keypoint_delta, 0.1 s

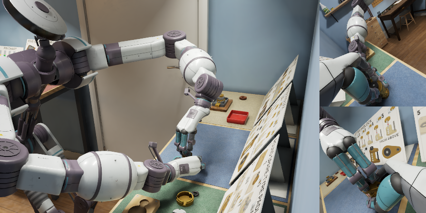R 75 694 1040, 6 47 88, 100 -2 -6, 28, tips 21 32 153, 29 80 154, 6 80 154. L 76 639 1040, -1 100 -3, 61 3 79, 17, tips 24 -39 153, 34 -78 154, 8 -74 152. Camera 726, -2 40 92, 100 5 0

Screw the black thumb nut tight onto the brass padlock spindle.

R501498498513499500484500502t507534488i500480493m501491497 L500500498494499485499501523t499487496i498509497m500501499
